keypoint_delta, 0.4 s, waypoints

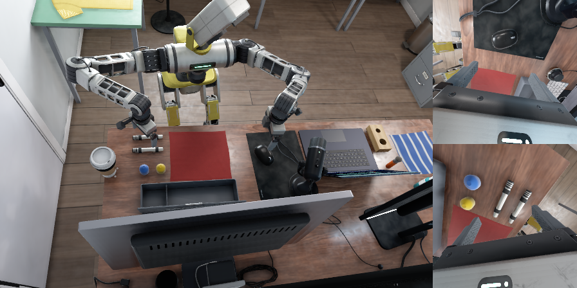R -162 1088 639, -1 100 0, -71 0 70, 110. L 334 997 624, 0 100 0, 10 0 -100, 110. Base. Camera 1216, 11 86 49, 99 -12 0

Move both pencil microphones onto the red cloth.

R501534516453499469550500530 L500500500 B500500500
